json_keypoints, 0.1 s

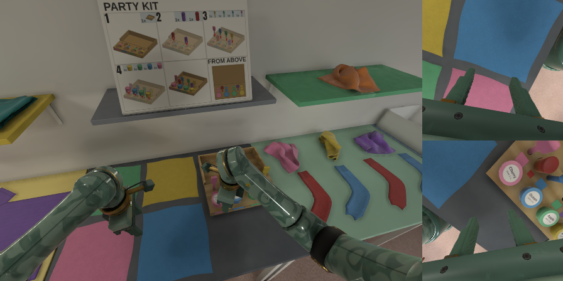R 390 -134 163, 1 -1 -100, 85 -52 1, 47. L 378 158 173, 1 -11 -99, -99 -11 0, 57. Base. Head -12 42. Camera 116 -17 709, 73 -16 -67, -21 -98 0
{"right": {"points": [388.0, -133.3, 282.8, 360.9, -116.6, 162.3, 418.4, -151.6, 163.3]}, "left": {"points": [376.3, 170.9, 292.4, 339.8, 153.5, 173.0, 416.1, 161.9, 173.2]}, "base": [0.0, 0.0, 0.000], "head": [-0.211, 0.733]}

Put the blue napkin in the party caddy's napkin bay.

{"right": {"points": [383.2, -105.7, 286.4, 354.1, -93.7, 166.2, 413.5, -118.6, 166.6]}, "left": {"points": [373.1, 171.3, 293.3, 338.3, 158.4, 173.7, 409.9, 164.4, 173.8]}, "base": [-0.1, 0.0, 0.000]}
